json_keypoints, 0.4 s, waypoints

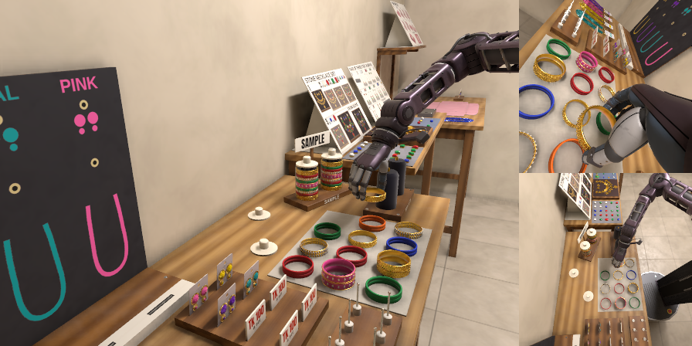R 431 -199 107, 0 0 -100, 57 82 0, 61, tips 13 3 105, 17 77 105, 3 76 105, -10 72 102, -23 73 92. Base. Camera 388 688 454, 33 -89 -32, -94 -34 -4
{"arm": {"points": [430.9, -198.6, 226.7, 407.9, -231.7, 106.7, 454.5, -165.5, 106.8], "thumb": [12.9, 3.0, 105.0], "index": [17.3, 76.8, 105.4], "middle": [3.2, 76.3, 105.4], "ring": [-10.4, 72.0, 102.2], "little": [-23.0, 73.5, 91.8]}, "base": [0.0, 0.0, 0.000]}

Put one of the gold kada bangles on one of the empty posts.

{"arm": {"points": [396.6, -352.4, 286.5, 377.3, -379.7, 166.6, 415.4, -325.3, 166.4], "thumb": [12.7, 13.8, 105.4], "index": [17.3, 69.9, 105.6], "middle": [3.4, 73.6, 105.3], "ring": [-10.4, 72.5, 102.2], "little": [-23.0, 74.2, 91.9]}, "base": [0.0, 0.2, 0.000]}
